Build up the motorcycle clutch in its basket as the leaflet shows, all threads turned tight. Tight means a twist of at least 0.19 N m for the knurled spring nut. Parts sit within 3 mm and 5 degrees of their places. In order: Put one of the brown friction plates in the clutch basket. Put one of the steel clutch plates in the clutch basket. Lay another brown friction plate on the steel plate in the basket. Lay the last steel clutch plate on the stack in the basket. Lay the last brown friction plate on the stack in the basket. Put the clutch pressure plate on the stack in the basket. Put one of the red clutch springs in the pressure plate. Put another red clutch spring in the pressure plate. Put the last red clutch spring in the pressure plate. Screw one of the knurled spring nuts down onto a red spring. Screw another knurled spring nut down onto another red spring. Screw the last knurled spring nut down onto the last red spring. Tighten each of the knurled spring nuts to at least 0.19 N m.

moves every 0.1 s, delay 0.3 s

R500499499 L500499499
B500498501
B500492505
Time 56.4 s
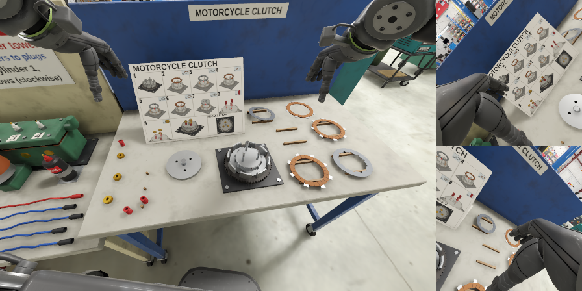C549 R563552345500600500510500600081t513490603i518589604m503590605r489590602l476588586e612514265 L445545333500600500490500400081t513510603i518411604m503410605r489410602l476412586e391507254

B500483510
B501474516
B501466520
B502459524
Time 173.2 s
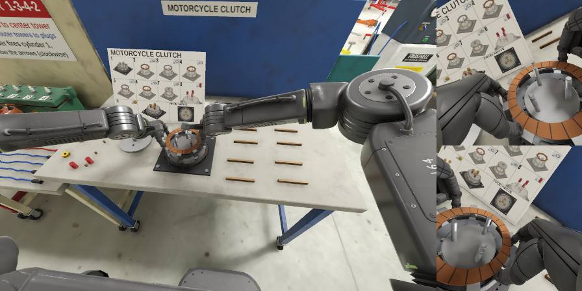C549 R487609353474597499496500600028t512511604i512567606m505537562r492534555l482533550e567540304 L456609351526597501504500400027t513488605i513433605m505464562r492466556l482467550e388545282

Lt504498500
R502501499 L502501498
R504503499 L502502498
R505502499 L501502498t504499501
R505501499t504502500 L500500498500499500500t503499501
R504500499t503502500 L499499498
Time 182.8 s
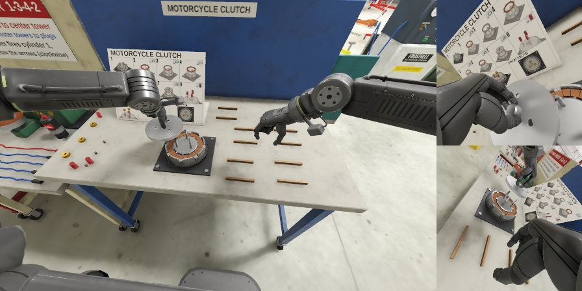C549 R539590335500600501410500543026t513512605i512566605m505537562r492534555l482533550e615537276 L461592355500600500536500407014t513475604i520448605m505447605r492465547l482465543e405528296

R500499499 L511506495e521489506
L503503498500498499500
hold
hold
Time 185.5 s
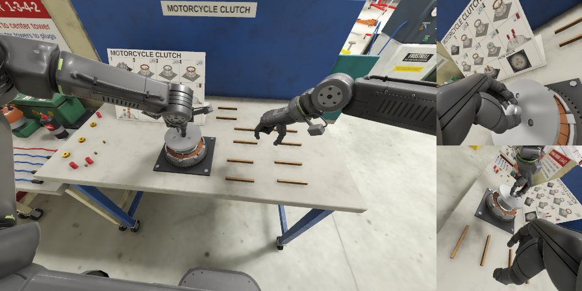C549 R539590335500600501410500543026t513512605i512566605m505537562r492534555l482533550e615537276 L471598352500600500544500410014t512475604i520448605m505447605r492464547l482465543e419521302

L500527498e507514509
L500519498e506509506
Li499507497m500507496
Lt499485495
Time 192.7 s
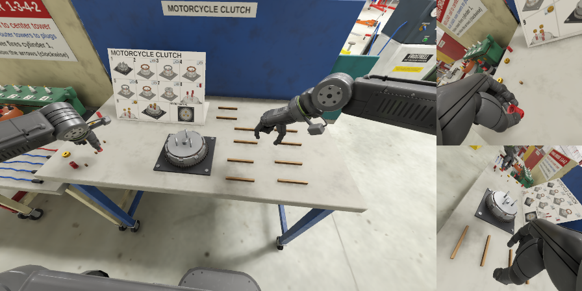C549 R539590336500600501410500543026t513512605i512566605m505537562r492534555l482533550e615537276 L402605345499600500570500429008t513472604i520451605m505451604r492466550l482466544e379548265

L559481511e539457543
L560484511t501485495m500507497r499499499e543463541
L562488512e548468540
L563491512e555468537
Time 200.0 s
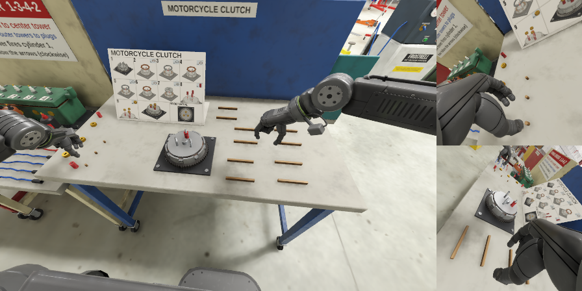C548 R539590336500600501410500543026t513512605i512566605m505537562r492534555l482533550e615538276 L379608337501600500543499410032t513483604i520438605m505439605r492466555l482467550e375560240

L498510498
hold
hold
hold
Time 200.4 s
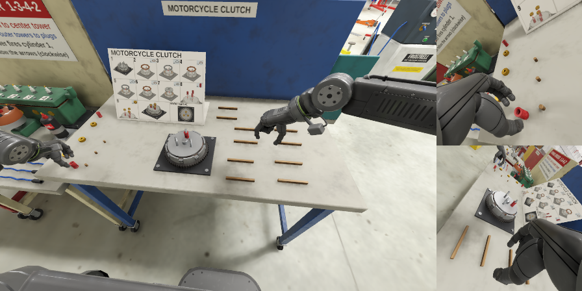C549 R539590336500600501410500543026t513512605i512566605m505537562r492534555l482533550e615537276 L371617335500600500541500409032t513483604i520438605m505439605r492466555l482467550e375560238

hold
hold
L502498499
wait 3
L501505501t500497500i500504500m500503500
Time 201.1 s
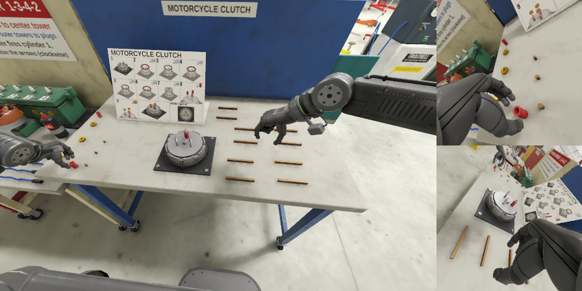C549 R539590336500600501410500543026t513512605i512566605m505537562r492534555l482533550e615537276 L371617335500600500542500409032t513483604i520438605m505439605r492466555l482467550e375560239

L500510502499501500500t500492500i500509500m500509500
L500511501t500488500i500513500m500512500
L500508500t500493500i500505500m500506500
Lt501494499i499503499m500503499r500500499
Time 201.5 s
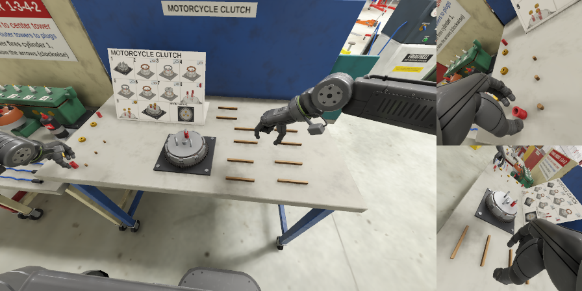C548 R539590336500600501410500543026t513512605i512566605m505537562r492534555l482533550e615537276 L371619335500600500541500409026t513480604i520442606m505442605r492466555l482467550e375560240

Lt501489496i499506497m500505497r500500498l500500498
L501500499t502483494i498510497m500508496l501500498
Lt501485494r500500497
Lt501486495l501499498
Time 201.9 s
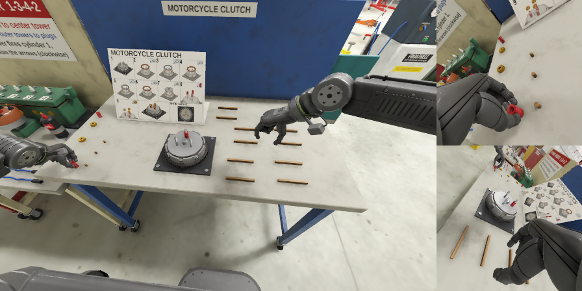C549 R539590336500600501410500543026t513512605i512566605m505537562r492534555l482533550e615537276 L371621335500600499541499409011t513472604i520448605m505449605r492466555l482467550e375560241

L501497499r500500498
L503486499r500500498l500500498
L508473500r500500498l500500498
L525467502501503500500
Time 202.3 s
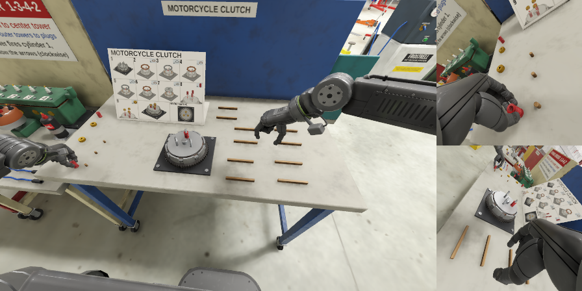C549 R539590336500600501410500543026t513512605i512566605m505537562r492534555l482533550e615537276 L371621335500600499541499409009t513471604i520449605m505449604r492466552l483466547e375559241

L542468503500506501500r500500498l500500498
L555472505500507501500
L561475506500507500500
L563477506500508499500t500486495r500499499l500499499
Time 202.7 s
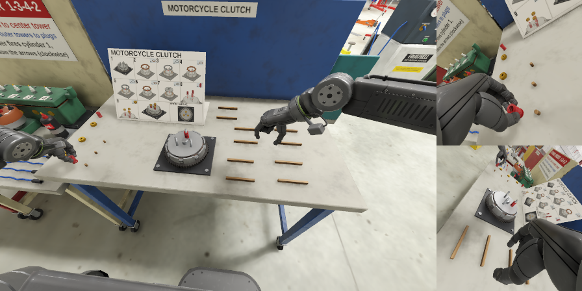C548 R539590336500600501410500543026t513512605i512566605m505537562r492534555l482533550e615537276 L378612336500600500538500407009t513471604i520450605m505450604r492466550l482466545e375559240

L563478506500508499500
L563479506500508500500
L563479506500508500500
L564481506500509500500r500499499l500499499
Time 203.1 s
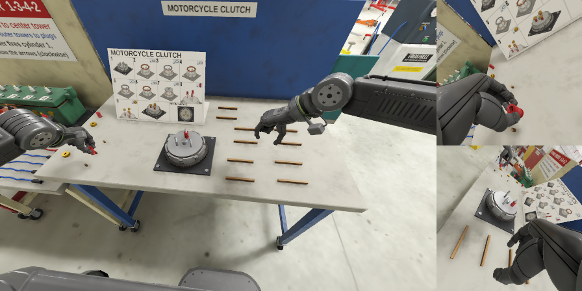C549 R539590336500600501410500543026t513512605i512566605m505537562r492534555l482533550e615537276 L400603339500600500529500404009t512471604i520450605m505449604r492466548l482466544e375556247

L564484505500509499500
L565487506500509499500e516476544
L565490506500509499500
L565491506500509500500
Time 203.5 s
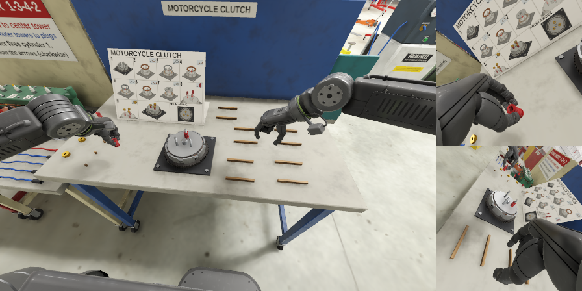C549 R539590336500600501410500543026t513512605i512566605m505537562r492534555l482533550e615537276 L423596342499600500519500402009t512471604i520450605m505449605r492465548l482465543e378550261

L565493505500510500500
L565495505500510499500
L563495506500510499500e537482544
L561497506500510499500
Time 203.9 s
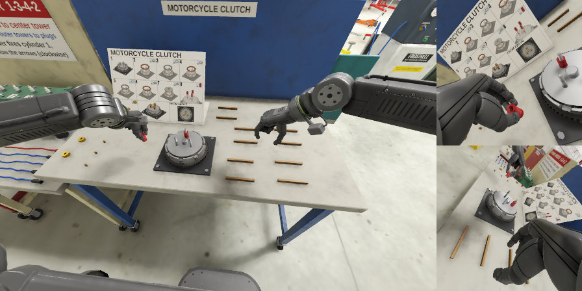C549 R539589336500600501410500543026t513512605i512566605m505537562r492534555l482533550e615537276 L447593344499600500507500400009t512471604i520450605m505449605r492465547l482465543e386541278

L557498505500509499500
L546503503500508499500
L532507502
L517506501501503500500
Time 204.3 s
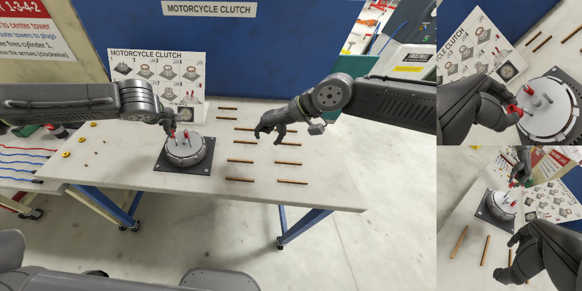C549 R539590335500600501410500543026t513512605i512566605m505537562r492534555l482533550e615537276 L469592347499600499495499400009t512471604i520450605m505449605r492465547l482465543e399536293

hold
hold
hold
hold
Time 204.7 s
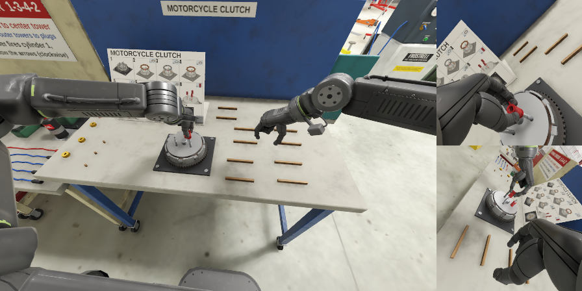C549 R539590335500600501410500543026t513512605i512566605m505537562r492534555l482533550e615537276 L478595347499600500490499400009t512471604i520450605m505449605r492465547l482465543e405536299

hold
L499500499
L498500499
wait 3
L500503499500500499500
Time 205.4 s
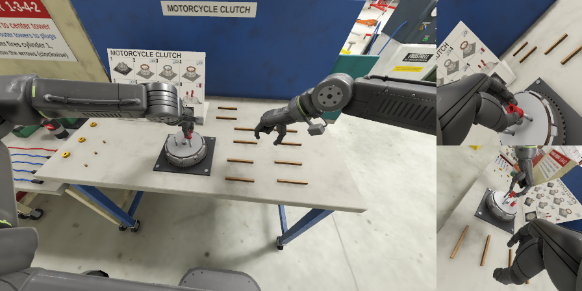C549 R539590335500600501410500543026t513512605i512566605m505537562r492534555l482533550e615537276 L478595347499600500490500400009t512471604i520450605m505449605r492465547l482465543e405537298

L501508500
L501515500
L500521499e503507504
L500524499
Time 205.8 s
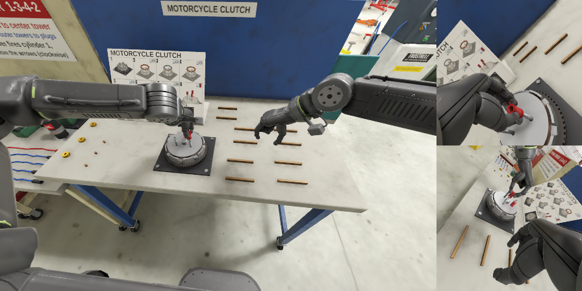C549 R539590335500600501410500543026t513512605i512566605m505537562r492534555l482533550e615537276 L478596348500600500490500400009t512471604i520450605m505449605r492465547l482465543e405537298

L500524499
L500516499
hold
L500502499
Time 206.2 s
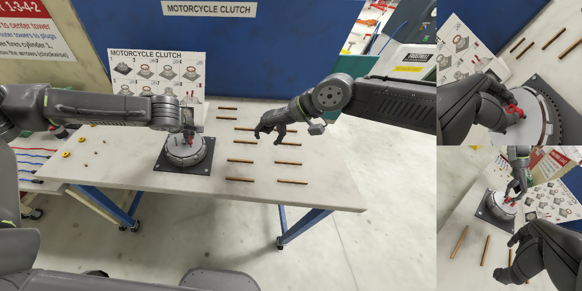C549 R539590335500600501410500543026t513512605i512566605m505537562r492534555l482533550e615537276 L478604348500600500490500401009t512471604i520450605m505449604r492465547l482465543e406540300

hold
hold
Lt502489497i499506498m499505499r500499500
Lt501496499i500502499m500502499
Lt500501500i500499500m500499500r500501500
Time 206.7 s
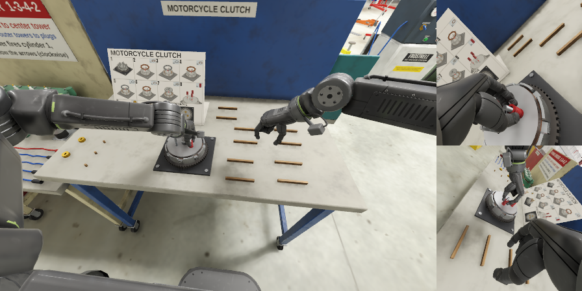C549 R539590335500600501410500543026t513512605i512566605m505537562r492534555l482533550e615537276 L478606348500600500490500400009t512471604i520450605m505449604r492465547l482465543e406542300

Lt500501500m501498500r500501500
Lt500502500i500498500m500498500
Lt500502500i500497500m500497500
Lt500506500i500493500m500494500r500500501l500501501
